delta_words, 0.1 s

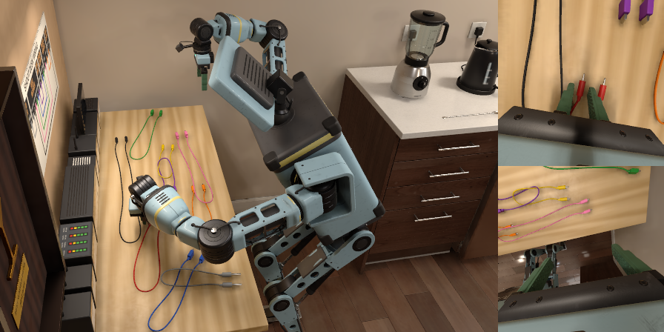R -144 899 1778, 0 100 0, -22 0 98, 110. L -284 1168 1249, -4 94 35, 100 0 10, 26. Base. Camera 1184, 3 59 80, 100 -5 0

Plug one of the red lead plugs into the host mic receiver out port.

L right 0 close 26 B500500500
